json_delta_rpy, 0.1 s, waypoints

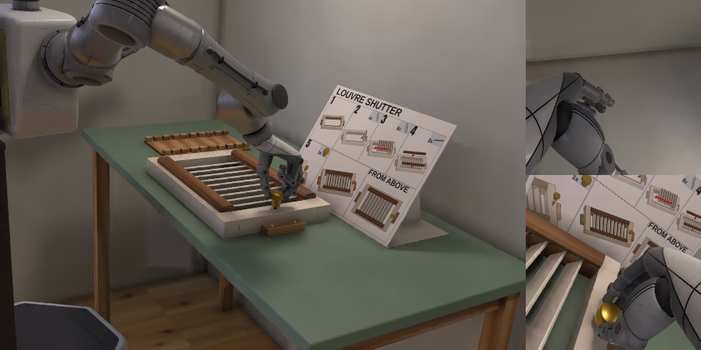R 356 -585 79, 0 0 -100, 93 -36 0, 23, tips 15 28 134, 25 67 136, 6 68 135, -11 46 60. L 517 282 299, 47 -69 56, -85 -52 8, 104, tips 9 10 133, 25 -112 135, 6 -113 135, -11 -113 131. Base. Camera -582 -1493 577, 66 67 -33, 73 -68 8

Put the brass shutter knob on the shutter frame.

{"right": {"position": {"x": 0.3, "y": 0.2, "z": -2.2}, "grip": 0.08, "thumb": {"thumb_x": 0.0, "thumb_y": 25.0, "thumb_z": -8.0}, "index": {"index_x": -2.0, "index_y": -15.0, "index_z": -5.0}, "middle": {"middle_x": -0.3, "middle_y": -8.3, "middle_z": -3.5}, "ring": {"ring_x": 0.1, "ring_y": -1.6, "ring_z": 1.6}}, "left": {"position": {"x": 0.0, "y": 0.5, "z": -0.2}}, "base": {"forward": 0.3, "left": 0.2, "turn_left": 0.0}}
